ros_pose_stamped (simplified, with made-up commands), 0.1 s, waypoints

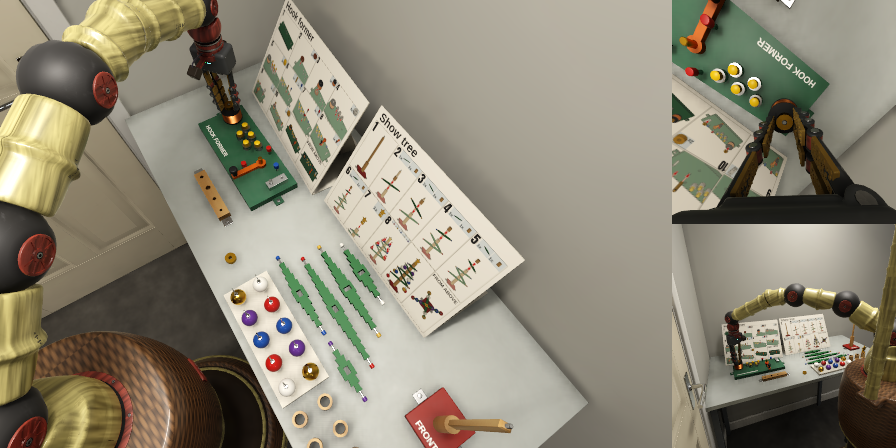R 677 499 85, 0 0 -100, -48 88 0, 30. Base. Camera 350 -272 877, 32 33 -89, 73 -69 1
pose: {position: {x: 0.6765, y: 0.4986, z: 0.0855}, orientation: {x: -0.245, y: 0.969, z: 0.000, w: 0.001}}
gripper: {position: 0.0300}
base: {forward: 0.0000, left: 0.0000, turn_left: 0.000}

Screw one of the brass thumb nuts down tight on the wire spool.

pose: {position: {x: 0.6762, y: 0.4987, z: 0.0860}, orientation: {x: -0.385, y: 0.923, z: 0.000, w: 0.000}}
base: {forward: -0.0002, left: -0.0010, turn_left: 0.000}
